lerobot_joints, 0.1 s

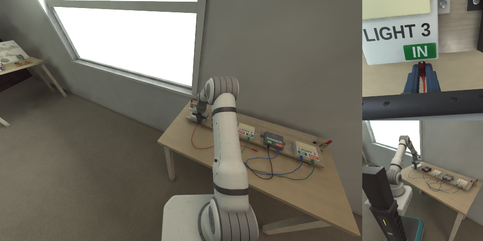R joints 1 50 84 0 46 29, 684 -7 861, 0 0 -100, -49 -87 0, 10. Torso joints 516. Base. Camera 5 148 1551, 71 -2 -70, -2 -100 0
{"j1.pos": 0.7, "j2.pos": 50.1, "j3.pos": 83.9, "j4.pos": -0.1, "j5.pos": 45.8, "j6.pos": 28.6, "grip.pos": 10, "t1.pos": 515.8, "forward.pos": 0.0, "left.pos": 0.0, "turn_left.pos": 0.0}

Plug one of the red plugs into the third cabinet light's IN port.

{"j1.pos": 0.9, "j2.pos": 50.9, "j3.pos": 82.5, "j4.pos": -0.2, "j5.pos": 46.4, "j6.pos": 28.3, "grip.pos": 0, "t1.pos": 515.8, "forward.pos": 0.0, "left.pos": 0.0, "turn_left.pos": 0.0}
